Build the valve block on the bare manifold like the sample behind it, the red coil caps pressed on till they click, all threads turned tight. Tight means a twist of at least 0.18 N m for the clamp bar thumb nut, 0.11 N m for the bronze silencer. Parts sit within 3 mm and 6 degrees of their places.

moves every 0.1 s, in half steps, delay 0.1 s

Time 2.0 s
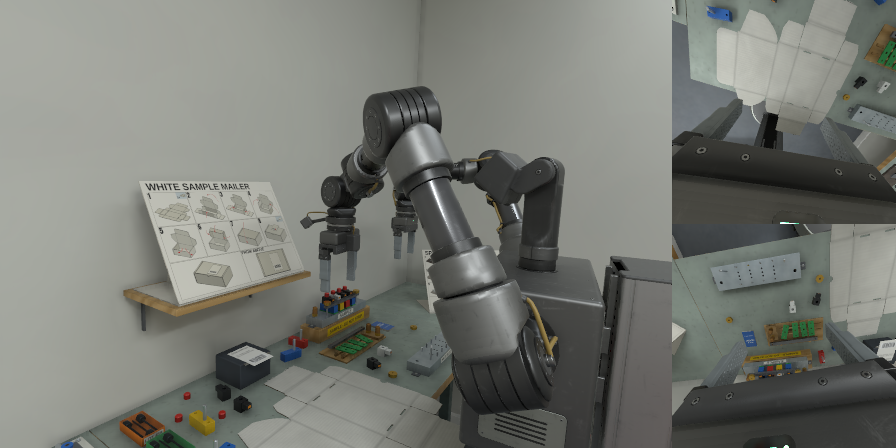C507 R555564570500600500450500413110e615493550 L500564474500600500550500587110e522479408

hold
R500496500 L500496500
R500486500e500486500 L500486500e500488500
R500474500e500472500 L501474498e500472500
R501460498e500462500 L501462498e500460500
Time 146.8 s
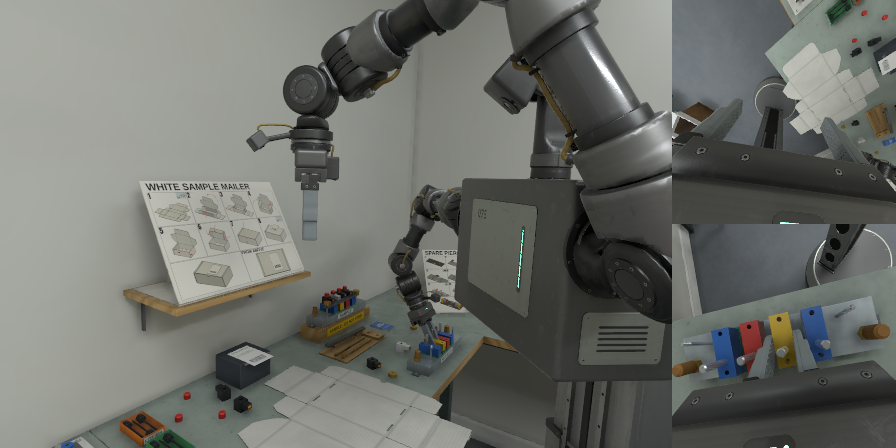C507 R585639568541587472443500418025e577521577 L487524407500600500492500600110e542439365

R500498500
hold
hold
hold
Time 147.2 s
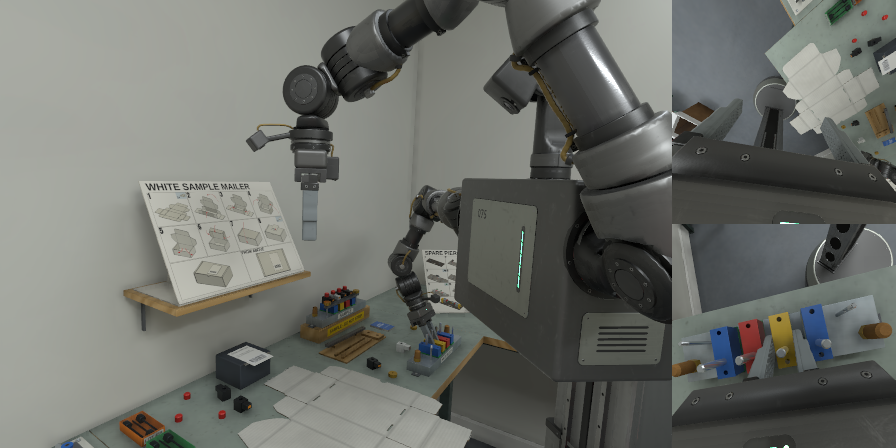C507 R585639568541587472443500418025e577520577 L487524407500600500492500600110e542439365

hold
hold
R501500498500500500510
R501500498500500500506
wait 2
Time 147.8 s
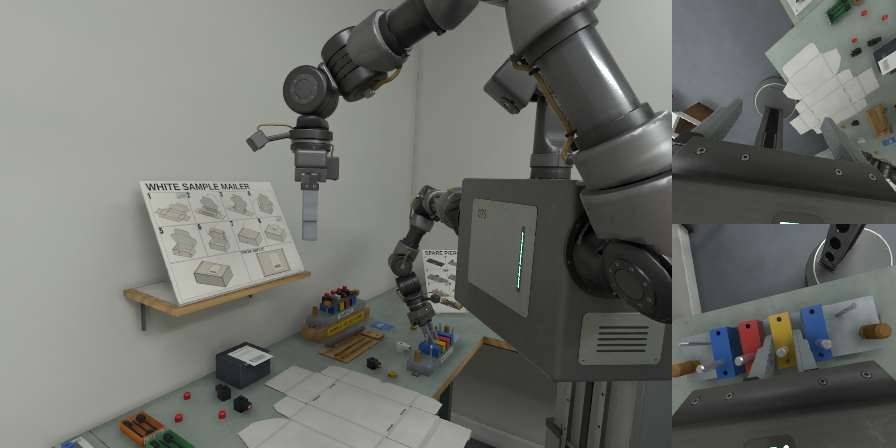C507 R585639568541587472442500418031e577520577 L487524407500600500492500600110e542439365

hold
R494488504
R487472510
R482460512
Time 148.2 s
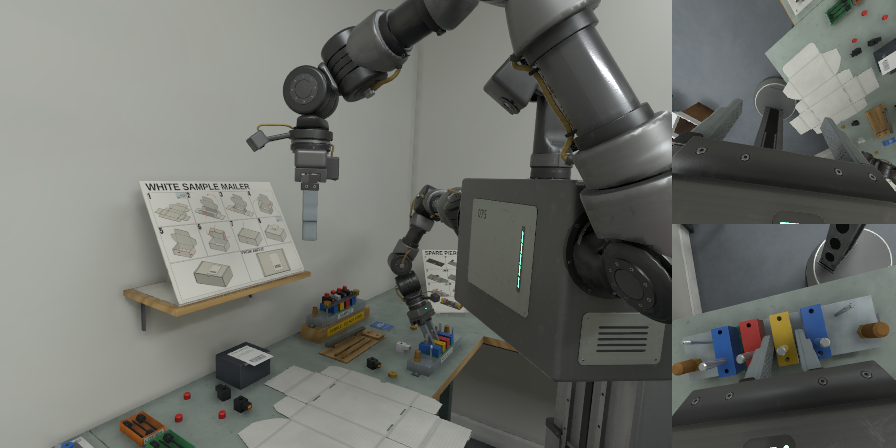C507 R583637569541587472443500418031e578519577 L487524407500600500492500600110e542439365

R480456511
R469462517497488507500
R450474524493474517500
R428488534491458525500
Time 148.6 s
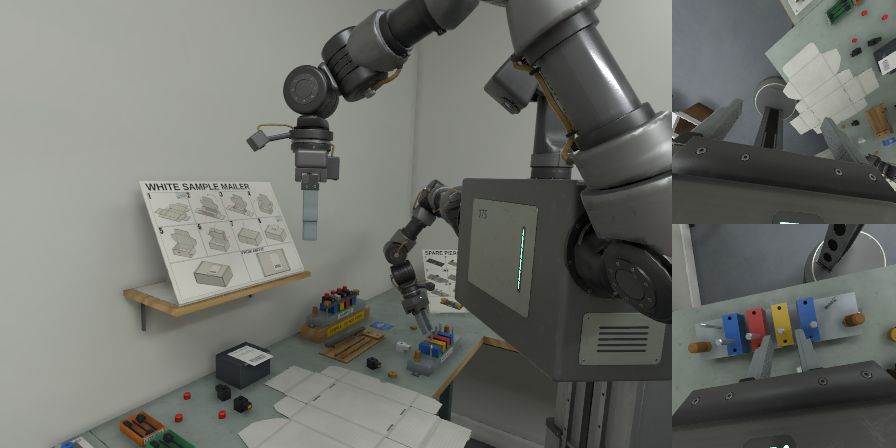C507 R577629573538589473450495414031e582516577 L487524407500600500492500600110e542439365

R404502546491442531500
R391510551491432535500
R386512553493430536500
R385512555496426535500
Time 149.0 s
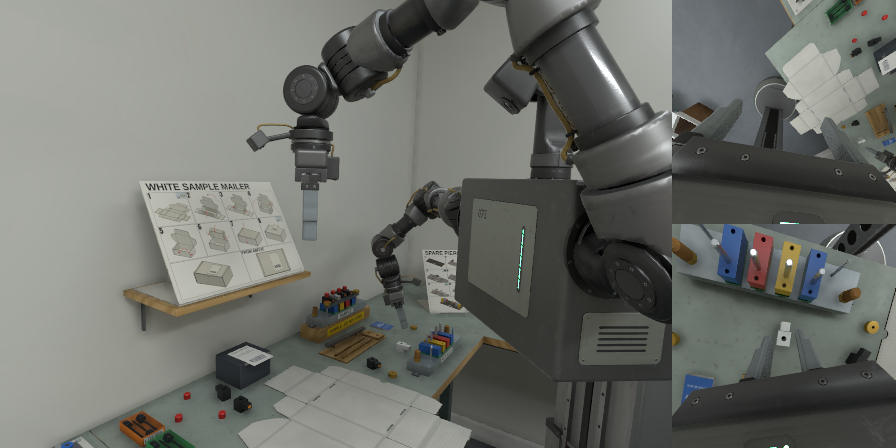C507 R555630583526595482496482402031e575519577 L487524407500600500492500600110e542439365

R385512555499426532500
R382512556502424531500
R383510554505424528500
R393512550509430526500
